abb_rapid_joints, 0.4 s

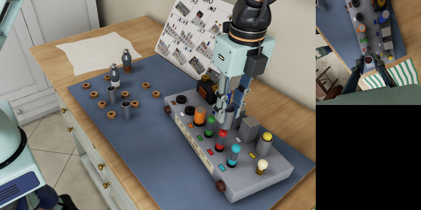R joints 8 32 -32 84 18 69 -120, 501 -264 202, 0 0 -100, 98 -21 0, 29. Torso joints 416. Base. Camera 117 -523 600, 44 61 -66, 81 -59 0
MoveAbsJ [7.6,32.3,-31.8,84.1,17.6,68.6,-119.8], vmax, fine, tool0;
g_MoveTo 28.6;
Set_torso [416.2];
Set_base [0.0,0.0,0.0];

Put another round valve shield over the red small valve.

MoveAbsJ [8.5,34.8,-30.1,87.6,18.9,62.7,-120.9], vmax, fine, tool0;
g_MoveTo 0.0;
